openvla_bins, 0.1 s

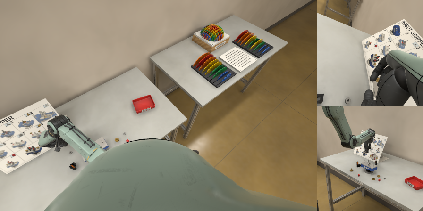R -569 230 860, 0 53 85, -100 6 -4, 13, tips 22 34 128, 23 79 131, 8 53 89, -13 49 80. Base. Camera 988, 0 -53 -85

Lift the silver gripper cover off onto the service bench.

128 128 128 128 128 128 32 128 126 131 127 130 132 128 128 128 128 128 128 128 128 128
